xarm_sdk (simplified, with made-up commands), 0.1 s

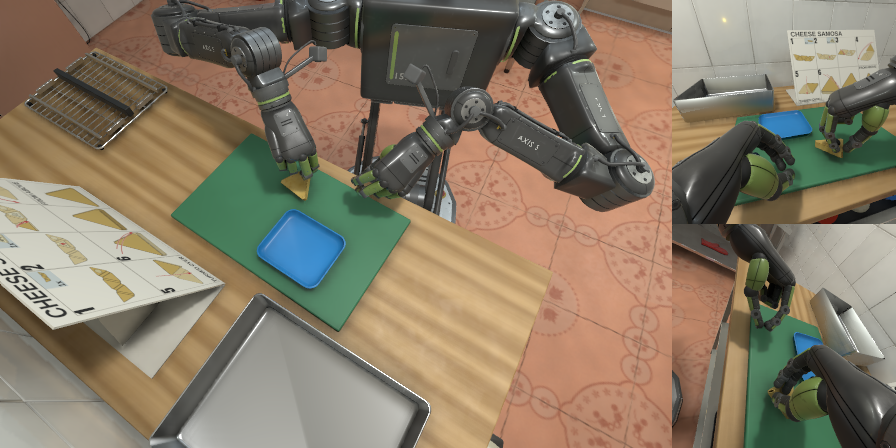R 357 -211 58, -1 -1 -100, 79 61 -1, 3, tips 17 38 124, 23 57 125, 6 56 124, -10 41 61, -21 40 55. L 375 -93 67, -7 -61 -79, -94 30 -15, 2, tips 15 -38 123, 24 -55 124, 6 -56 124, -10 -41 61, -22 -40 55. Base. Camera 753 -46 632, -44 -12 -89, -19 98 -4
right.set_servo_cartesian([356.8, -210.9, 57.8, -179.4, 0.1, 127.6])
right.set_gripper_position(29)
right.move_thumb(16.6, 38.0, 124.2)
right.move_index(23.1, 57.1, 124.9)
right.move_middle(6.3, 55.5, 124.5)
right.move_ring(-10.0, 40.8, 61.0)
right.move_little(-21.2, 39.9, 54.8)
left.set_servo_cartesian([375.4, -92.8, 67.1, -169.5, -36.4, -113.7])
left.set_gripper_position(21)
left.move_thumb(15.2, -37.9, 122.9)
left.move_index(23.7, -54.9, 124.2)
left.move_middle(6.0, -55.6, 124.5)
left.move_ring(-10.3, -41.2, 60.8)
left.move_little(-21.6, -40.2, 55.0)
base.move(0.0, 0.0, 0.0)

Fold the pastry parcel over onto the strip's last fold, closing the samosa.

right.set_servo_cartesian([355.1, -210.9, 54.7, -179.3, -0.2, 127.6])
right.set_gripper_position(0)
right.move_thumb(15.6, 41.0, 123.2)
right.move_index(22.7, 55.0, 124.3)
right.move_middle(6.3, 55.5, 123.9)
right.move_ring(-10.1, 40.9, 61.0)
right.move_little(-20.8, 39.9, 54.5)
left.set_servo_cartesian([376.8, -90.5, 67.1, -169.7, -36.3, -113.6])
left.set_gripper_position(22)
left.move_thumb(15.2, -38.1, 122.9)
left.move_index(23.4, -55.1, 124.9)
left.move_middle(5.8, -55.2, 123.9)
left.move_ring(-10.5, -41.4, 60.6)
left.move_little(-21.1, -39.7, 55.7)
base.move(0.1, -0.1, 0.0)
